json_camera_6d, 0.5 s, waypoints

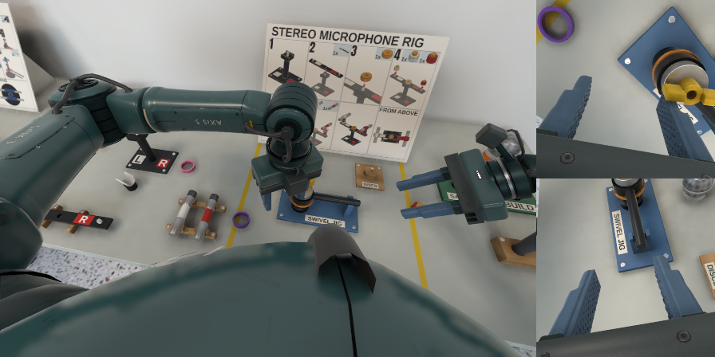R 257 38 435, -74 28 61, 19 -78 59, 51. L 32 40 472, 1 60 80, 93 -30 21, 62. Base. Head 13 53. Camera 494, 0 -60 -80
{"right": {"position": [0.257, 0.038, 0.435], "rotation": [-0.646, -0.555, -0.525, 0.194, -0.784, 0.590], "gripper": 0.051}, "left": {"position": [0.032, 0.040, 0.472], "rotation": [-0.366, -0.745, 0.558, 0.931, -0.296, 0.215], "gripper": 0.062}, "base": [0.000, 0.000, 0.000], "head": [0.232, 0.923]}

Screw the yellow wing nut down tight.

{"right": {"position": [0.258, 0.038, 0.435], "rotation": [-0.646, -0.555, -0.524, 0.194, -0.784, 0.590], "gripper": 0.051}, "left": {"position": [0.044, 0.010, 0.495], "rotation": [-0.689, -0.578, 0.437, 0.724, -0.548, 0.418], "gripper": 0.062}, "base": [0.000, 0.000, 0.000], "head": [0.230, 0.922]}
